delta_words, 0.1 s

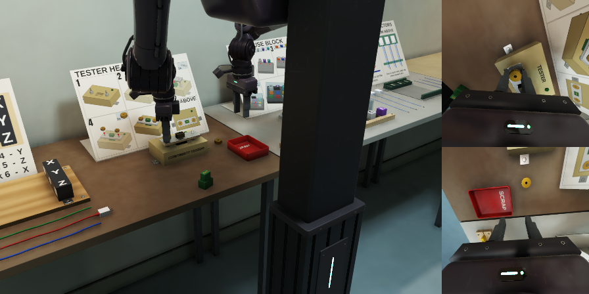R 63 485 1261, 0 100 0, -54 0 84, 42. L -176 522 1149, 0 100 0, -6 0 100, 25. Base. Camera 602, -1 44 90, 100 1 0

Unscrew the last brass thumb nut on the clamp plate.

R right 0 L right 0 cw 2 open 15 B500500500
